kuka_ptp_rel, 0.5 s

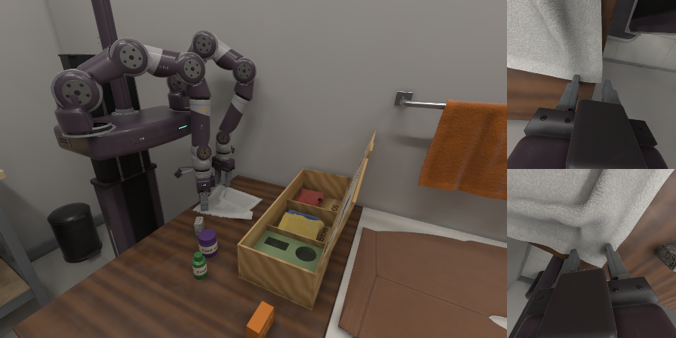R joints -60 60 28 96 -2 -1 15, 213 73 18, -3 -5 -100, 73 -69 1, 50. L joints 28 40 70 98 1 -23 -120, 173 253 22, -7 -3 -100, -100 0 7, 44. Torso joints 841. Base. Camera 793 -530 532, -46 79 -41, 87 50 -1

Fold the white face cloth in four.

R: PTP_REL {A1 0.66, A2 -12.16, A3 8.63, A4 -0.71, A5 -1.82, A6 4.26, A7 0.65}
L: PTP_REL {A1 0.99, A2 -8.54, A3 -1.49, A4 8.58, A5 -1.63, A6 1.31, A7 0.48}
SET_torso({t1 0.8})
